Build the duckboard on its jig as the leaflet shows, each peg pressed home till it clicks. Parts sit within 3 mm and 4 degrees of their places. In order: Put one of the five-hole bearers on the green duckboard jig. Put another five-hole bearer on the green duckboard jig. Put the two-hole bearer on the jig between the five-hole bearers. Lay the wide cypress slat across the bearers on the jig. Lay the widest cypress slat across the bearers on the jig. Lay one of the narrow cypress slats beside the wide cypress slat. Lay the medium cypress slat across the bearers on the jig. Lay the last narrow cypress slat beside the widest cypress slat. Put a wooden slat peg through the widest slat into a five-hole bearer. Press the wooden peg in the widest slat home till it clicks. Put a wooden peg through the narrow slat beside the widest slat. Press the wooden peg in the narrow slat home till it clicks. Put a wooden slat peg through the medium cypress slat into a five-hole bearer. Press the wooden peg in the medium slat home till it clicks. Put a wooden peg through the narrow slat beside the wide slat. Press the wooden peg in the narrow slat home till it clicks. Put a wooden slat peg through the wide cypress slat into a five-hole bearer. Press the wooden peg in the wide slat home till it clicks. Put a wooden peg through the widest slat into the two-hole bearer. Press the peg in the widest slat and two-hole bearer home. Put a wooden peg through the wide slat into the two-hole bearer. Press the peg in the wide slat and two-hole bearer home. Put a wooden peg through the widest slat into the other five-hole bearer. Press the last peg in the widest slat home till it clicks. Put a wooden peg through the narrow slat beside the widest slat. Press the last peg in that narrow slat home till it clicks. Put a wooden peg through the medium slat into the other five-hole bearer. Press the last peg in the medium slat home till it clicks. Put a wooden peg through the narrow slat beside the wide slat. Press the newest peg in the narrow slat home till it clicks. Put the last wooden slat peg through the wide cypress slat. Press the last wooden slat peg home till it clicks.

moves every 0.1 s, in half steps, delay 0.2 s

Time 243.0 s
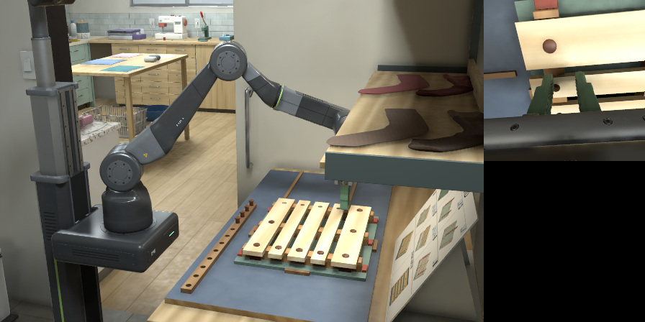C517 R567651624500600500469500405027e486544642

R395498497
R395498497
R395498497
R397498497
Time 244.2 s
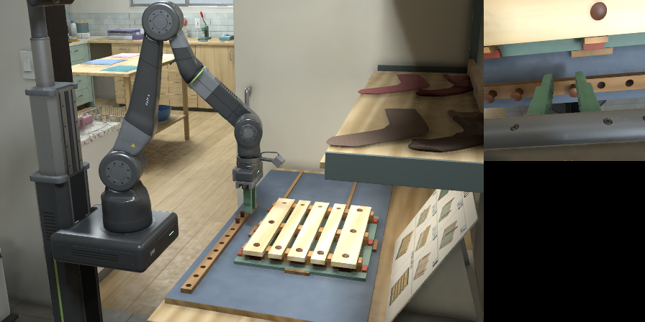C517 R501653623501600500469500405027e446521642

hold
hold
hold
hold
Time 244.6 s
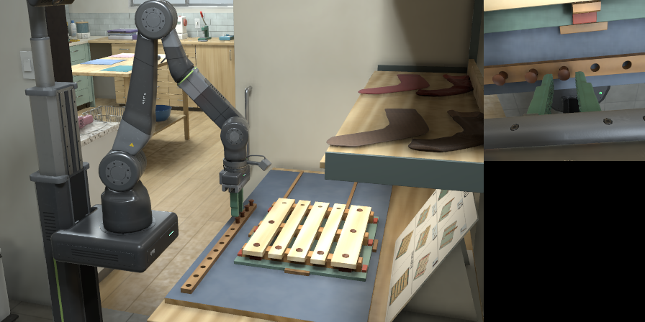C517 R496654623500600500469500405027e445521642

R500500500
hold
R500500500
R500500500
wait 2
R498512500
R498524500
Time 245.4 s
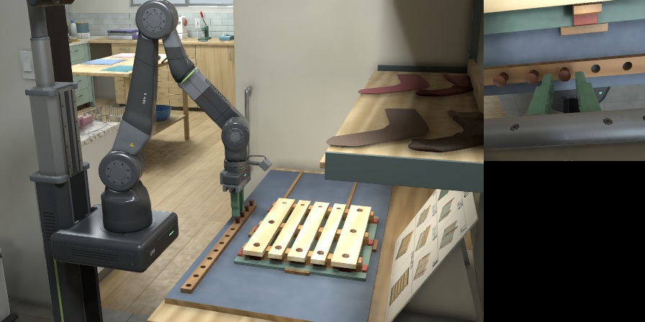C517 R497654623500600500469500405027e446521642

R500524500
R500516500
R498508502
hold
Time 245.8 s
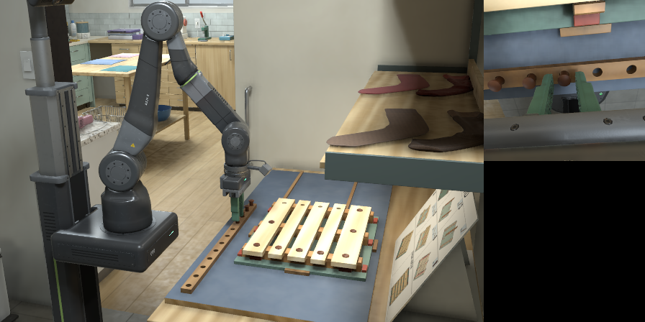C517 R497658623500600500469500405027e450522642

hold
R500498500500500500473
hold
hold
R498500500
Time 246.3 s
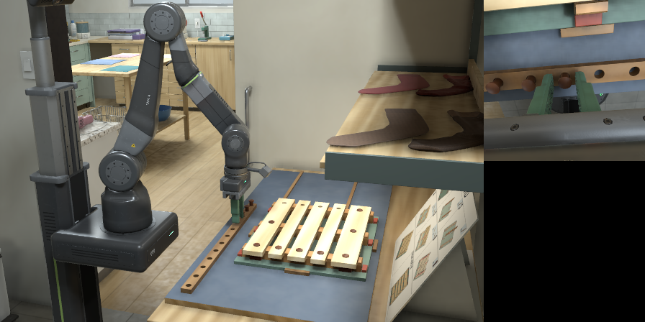C517 R497659623500600500469500405027e450522642

R498498500
R498486500
R502472500
R512456500
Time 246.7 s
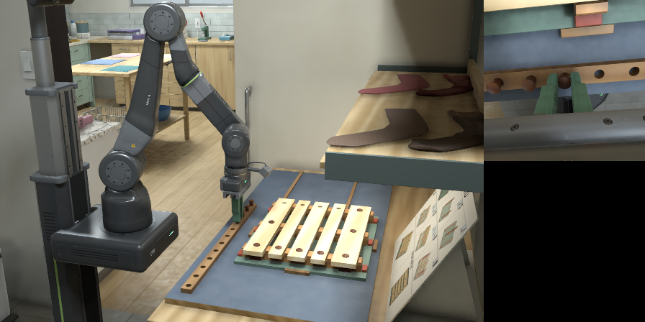C517 R497659623500600500469500405015e449522642

R528446503
R556458505
R582478507
R598492510
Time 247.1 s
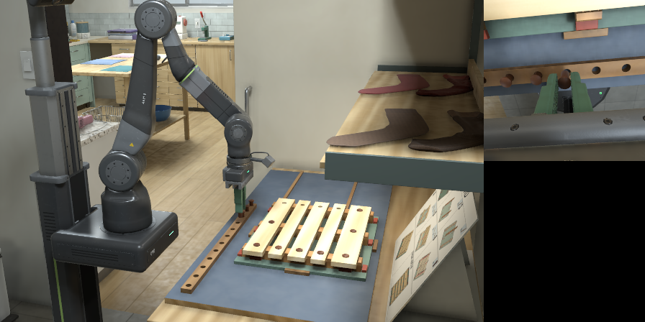C517 R501649623500600500469500405015e445520642

R600498510
R600500510
R600500510
R600500510
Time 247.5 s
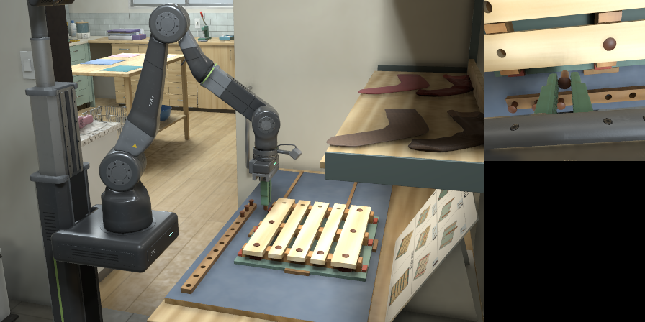C517 R522647625500600500469500405015e459526643

R598500508
R598498508
R598498510
R596500510
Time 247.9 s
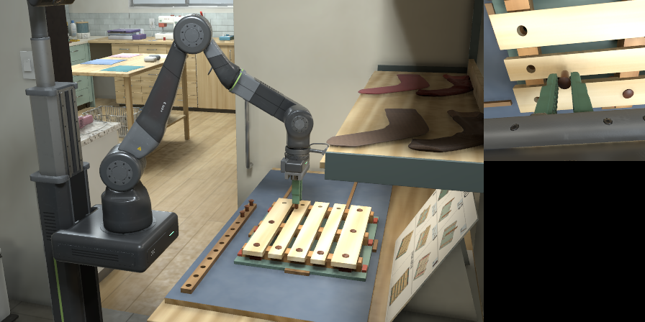C517 R544648627499600500469500405015e474534644

R592500509
R570500507
R544500505
R520500501
